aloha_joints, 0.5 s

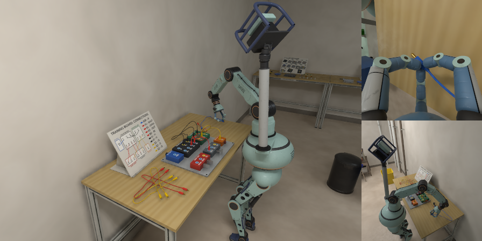R joints 32 50 81 -1 76 -7, 354 -259 879, -50 23 -83, 75 -36 -55, 8, tips 0 -10 130, 12 5 132, -12 5 132. Torso joints 290. Base. Camera -302 1486 1661, 49 -78 -39, -85 -53 0
[0.563, 0.873, 1.419, -0.016, 1.331, -0.127, 0.06, 0.000, -0.010, 0.130, 0.012, 0.005, 0.132, -0.012, 0.005, 0.132, 0.290, 0.000, 0.000, 0.000]

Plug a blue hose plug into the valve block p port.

[0.564, 0.864, 1.417, -0.017, 1.345, -0.128, 0.00, 0.000, -0.010, 0.131, 0.004, 0.004, 0.126, -0.004, 0.004, 0.126, 0.290, 0.000, 0.000, 0.000]
